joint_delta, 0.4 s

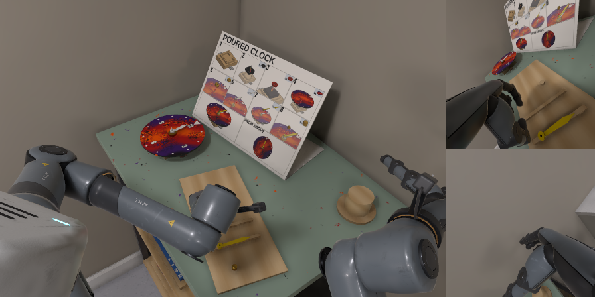R joints 36 24 -33 120 -5 -73 138, 636 -27 354, 67 73 -16, 70 -69 -21, 96, tips 17 -13 122, 29 106 123, 6 107 125, -18 107 121. L joints 23 68 -50 138 32 -115 133, 427 278 63, -1 0 -100, -35 -94 1, 13, tips 18 -26 108, 26 -67 109, 6 -44 75, -13 -40 67. Torso joints 680. Camera 129 -144 783, 46 57 -68, 77 -63 -1

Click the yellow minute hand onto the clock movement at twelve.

R500500499500500500500500t500500500 L607496360510538502605501t500501500i500500500m500500500r500500500
